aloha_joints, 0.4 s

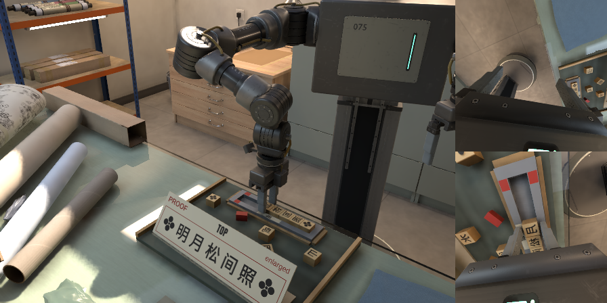R joints 90 31 -113 113 -69 -9 101, 451 -221 44, 0 0 -100, -93 36 0, 38. L joints 131 21 -127 125 -52 21 -136, 431 173 254, 0 0 -100, 58 -82 0, 110. Torso joints 687. Camera 1316 -33 678, -83 -29 -48, -33 94 0
[2.292, 0.358, -2.216, 2.186, -0.912, 0.362, -2.372, 1.00, 1.566, 0.543, -1.976, 1.968, -1.197, -0.158, 1.765, 0.34, 0.687]

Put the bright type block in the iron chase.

[2.299, 0.359, -2.214, 2.185, -0.913, 0.371, -2.373, 1.00, 1.645, 0.548, -1.974, 2.010, -1.215, -0.095, 1.760, 0.40, 0.684]
